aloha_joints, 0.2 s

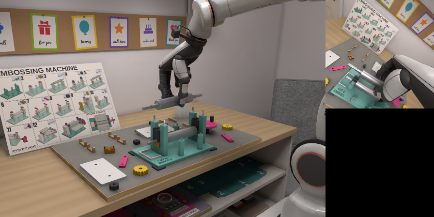R joints 1 -13 114 -14 57 -16, 531 17 186, -12 0 -99, 99 0 -12, 23, tips 20 43 176, 34 87 178, 8 88 177, -14 60 80, -31 59 72. Torso joints 419. Base. Camera -160 634 415, 75 -61 -27, -63 -78 2
[0.014, -0.226, 1.991, -0.252, 0.993, -0.284, 0.17, 0.020, 0.043, 0.176, 0.034, 0.087, 0.178, 0.008, 0.088, 0.177, -0.014, 0.060, 0.080, -0.031, 0.059, 0.072, 0.419, 0.000, 0.000, 0.000]

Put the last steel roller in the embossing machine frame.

[0.047, -0.220, 2.043, -0.229, 0.967, -0.318, 0.06, 0.024, 0.075, 0.166, 0.031, 0.071, 0.173, 0.008, 0.076, 0.172, -0.015, 0.060, 0.080, -0.030, 0.058, 0.073, 0.419, 0.000, 0.000, 0.000]
